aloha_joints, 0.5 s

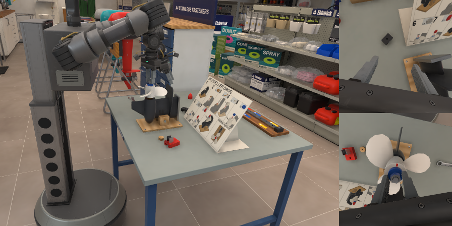R joints 117 4 -103 113 -70 21 162, 422 -24 271, 1 0 -100, -60 80 0, 28. L joints 112 23 -117 113 -60 -12 -15, 568 149 220, 41 -9 -91, -22 -98 0, 72. Torso joints 692. Base. Camera 299 -1324 676, 16 90 -41, 99 -15 6
[1.958, 0.410, -2.034, 1.977, -1.045, -0.211, -0.266, 0.65, 2.050, 0.078, -1.790, 1.969, -1.214, 0.363, 2.832, 0.25, 0.692, 0.000, 0.000, 0.000]

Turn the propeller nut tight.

[1.959, 0.410, -2.034, 1.978, -1.046, -0.211, -0.265, 0.65, 2.080, 0.076, -1.829, 1.975, -1.162, 0.377, 2.304, 0.26, 0.691, 0.000, 0.000, 0.000]
